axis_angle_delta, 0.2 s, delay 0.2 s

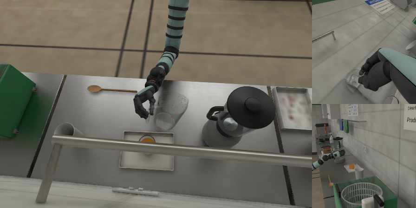R 657 -106 253, 92 39 10, 35 -89 29, 3, tips 15 37 124, 21 55 125, 5 55 125, -12 56 122, -29 51 109. Base. Camera 899 -31 880, -41 -7 -91, -8 100 -4

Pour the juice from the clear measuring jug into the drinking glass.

position: 0.0 -0.2 0.1; rotation: 0.79 0.57 0.23 0.1; gripper: 0.0; thumb: 0.5 3.1 -1.5; index: -0.1 -1.7 -0.8; middle: 0.0 -1.1 -0.5; ring: 0.0 -0.5 -0.2; little: -0.1 -0.1 0.0
base: 0.0 1.6 0.0
